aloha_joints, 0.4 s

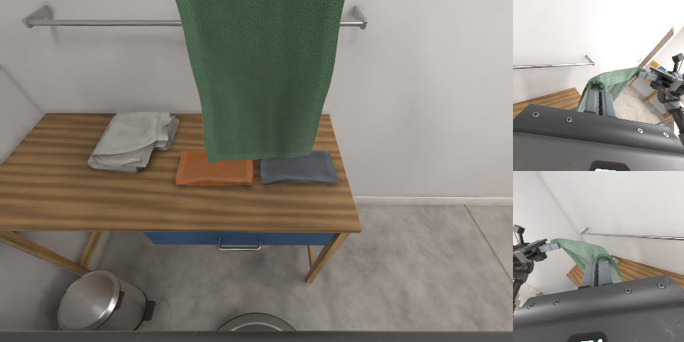R joints 97 43 -42 120 -65 -9 135, 543 -116 1473, 63 75 -21, 71 -67 -23, 3. L joints 104 46 -54 120 -57 -8 137, 542 112 1473, 63 -74 -21, -71 -67 23, 3. Torso joints 832. Base. Head 0 52. Camera 125 0 1521, 61 0 -79, 0 -100 0
[1.813, 0.806, -0.949, 2.099, -0.990, -0.147, 2.386, 0.03, 1.694, 0.746, -0.740, 2.090, -1.142, -0.163, 2.357, 0.03, 0.832, 0.000, 0.000, 0.000, 0.000, 0.909]

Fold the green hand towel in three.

[1.785, 0.811, -0.954, 2.089, -0.978, -0.144, 2.366, 0.01, 1.669, 0.740, -0.748, 2.079, -1.132, -0.170, 2.342, 0.02, 0.832, 0.000, 0.000, 0.000, 0.001, 0.909]
